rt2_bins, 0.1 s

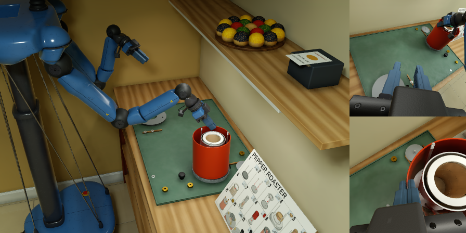R 719 -405 212, 58 -27 -77, -40 -92 2, 4. L 503 52 374, 61 -58 -55, -62 -78 13, 28. Base. Camera 157 -1654 1156, 24 80 -55, 96 -28 1

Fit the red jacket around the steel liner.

0 129 127 127 129 129 127 255 128 128 128 128 128 128 179 128 128 128
